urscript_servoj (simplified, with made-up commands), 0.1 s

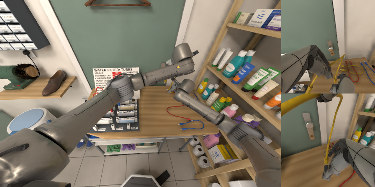R joints 39 42 -44 99 21 -68 104, 756 -208 1005, 29 47 -84, 80 -59 -5, 19, tips 16 26 122, 17 76 124, 7 47 80, -11 43 72. L joints 82 0 -55 64 29 -89 101, 753 -204 1175, 14 -31 -94, -91 -41 0, 0, tips 19 -44 122, 19 -60 123, 7 -48 68, -11 -47 60. Torso joints 831. Base. Head 3 43. Camera 140 3 1535, 72 5 -69, 6 -100 0
right: servoj([0.6830, 0.7247, -0.7686, 1.7365, 0.3643, -1.1825, 1.8159])
right: rq_move(208)
right: set_thumb([0.016, 0.026, 0.122])
right: set_index([0.017, 0.076, 0.124])
right: set_middle([0.007, 0.047, 0.080])
right: set_ring([-0.011, 0.043, 0.072])
left: servoj([1.4228, 0.0019, -0.9592, 1.1244, 0.5110, -1.5480, 1.7598])
left: rq_move(255)
left: set_thumb([0.019, -0.044, 0.122])
left: set_index([0.019, -0.060, 0.123])
left: set_middle([0.007, -0.048, 0.068])
left: set_ring([-0.011, -0.047, 0.060])
set_torso([0.831])
set_base([0.000, 0.000, 0.0000])
set_head([0.0609, 0.7540])

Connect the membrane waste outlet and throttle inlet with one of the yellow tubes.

right: servoj([0.6928, 0.7087, -0.7717, 1.7204, 0.3539, -1.1834, 1.8198])
right: rq_move(207)
right: set_thumb([0.015, 0.026, 0.122])
right: set_middle([0.007, 0.047, 0.079])
left: servoj([1.4241, 0.0002, -0.9595, 1.1221, 0.5115, -1.5481, 1.7596])
left: set_thumb([0.022, -0.073, 0.107])
left: set_index([0.025, -0.034, 0.106])
set_base([0.000, 0.000, -0.0001])
